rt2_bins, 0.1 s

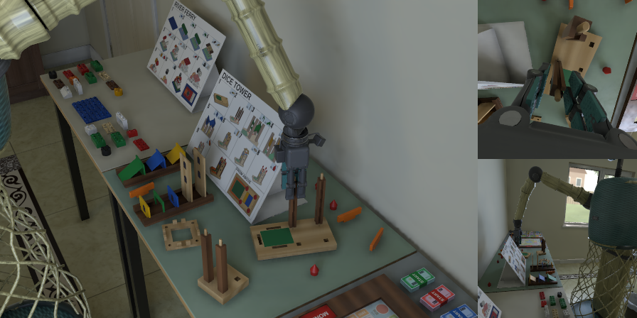R 648 -584 158, 0 -1 -100, -57 -82 1, 34. Base. Camera -305 -1383 1140, 56 59 -58, 72 -70 -2

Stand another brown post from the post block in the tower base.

0 127 128 136 128 128 128 177 128 128 128
